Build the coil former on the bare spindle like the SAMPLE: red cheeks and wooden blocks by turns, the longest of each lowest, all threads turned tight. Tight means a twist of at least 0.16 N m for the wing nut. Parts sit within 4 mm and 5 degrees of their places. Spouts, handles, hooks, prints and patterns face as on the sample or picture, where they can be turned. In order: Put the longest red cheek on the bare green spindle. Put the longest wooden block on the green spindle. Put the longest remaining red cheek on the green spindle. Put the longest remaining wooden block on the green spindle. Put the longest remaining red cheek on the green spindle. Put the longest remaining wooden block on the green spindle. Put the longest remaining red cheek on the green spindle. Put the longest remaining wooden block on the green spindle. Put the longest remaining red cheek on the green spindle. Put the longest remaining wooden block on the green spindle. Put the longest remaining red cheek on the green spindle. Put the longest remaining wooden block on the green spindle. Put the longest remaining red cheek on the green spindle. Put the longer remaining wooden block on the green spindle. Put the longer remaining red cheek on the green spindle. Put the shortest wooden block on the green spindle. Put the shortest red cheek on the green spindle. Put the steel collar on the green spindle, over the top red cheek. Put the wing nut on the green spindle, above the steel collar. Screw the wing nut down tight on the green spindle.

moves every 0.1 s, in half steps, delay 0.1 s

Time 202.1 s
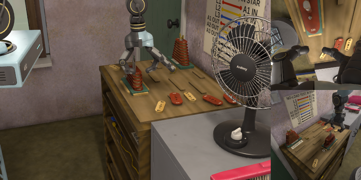C525 R504633569505600494600495503038t500467658i530624657m500529660r470625657e442466569

R554554417505528495500t500501500i500500501m500498500r500499500
R556552425505526495500i500501499m500501501r500500499
R550548438503522495500t500501500r500501499
R544542449503518497500i500501499r500505496
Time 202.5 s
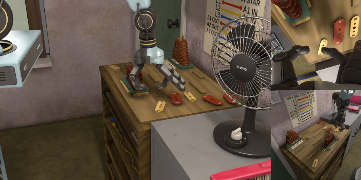C525 R515644553507600497599493485035t500469658i530624657m500527660r470621661e459472560

R532530465503514497500m500501500r500505496
R519518480r500502498
R509508490500504498500
Rr500501499
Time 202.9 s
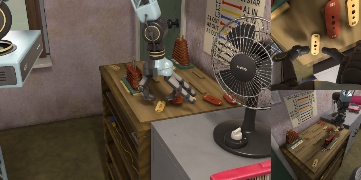C525 R520650547508600498597492477036t500469658i530625657m500528660r470624657e465476556

hold
hold
R500508500
R500518500
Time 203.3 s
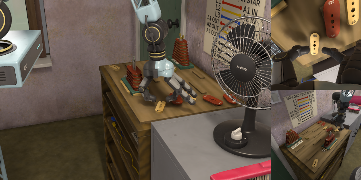C525 R521650547508600498597491476036t500469658i530625657m500528660r470623658e466476556

R500526500
R500528500
R499524498
R500514500
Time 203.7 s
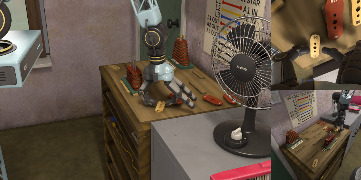C525 R521655547508600497597491476036t500469658i530625657m500528660r470623658e470480556

R500506500
hold
hold
Rt500502500m500498500r500501499
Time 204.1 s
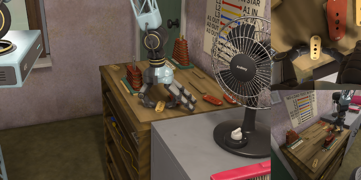C525 R520657547508600498597491476036t500469658i530625657m500528660r470623658e470480555

Rt500505500m500495500
Rt500509500m500492500
Rt500511500m500490500r500502498
Rt500500499i500499501m500498499r500501499
Rt500499498i500493506m500496497r500498502
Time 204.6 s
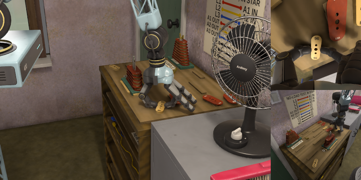C525 R520657547508600498597491476024t500476659i530625657m500523661r470622659e470480555

Rt500499498r500494505
R500500500t500503499i500493506m500495498r500493506
Ri500492506m500497500r500493505
Ri500492506
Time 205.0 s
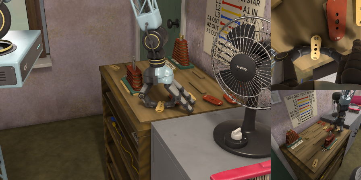C525 R520657547508600498597491476024t500474657i530618663m500521659r470616665e470480555

Ri500492506m500496499r500497502
R500498500i500493505r500494504
R500488500t500503499i500495503r500493504
R500474502500498500500i500499501r500495503
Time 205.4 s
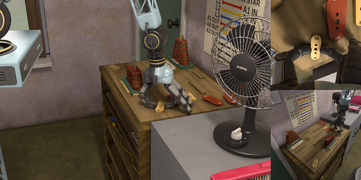C525 R520656547508600498597491476024t500475658i530608670m500522660r470609669e470480555

R495450511500496500500i500499500r500496502
R488428524500492500500m500495498r500496502
R478414540500488500500i500500499e420444530
R470412554500484500500i500497501r500496502
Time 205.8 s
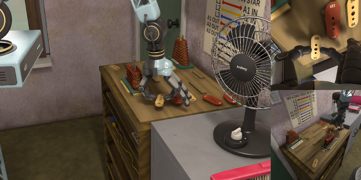C525 R520647549509600498597491479024t500475658i530606671m500522660r470604672e463473557

R466416568500480500500i500495503
R464420571498478500500
R463424575498478501500
R460428579498476501500
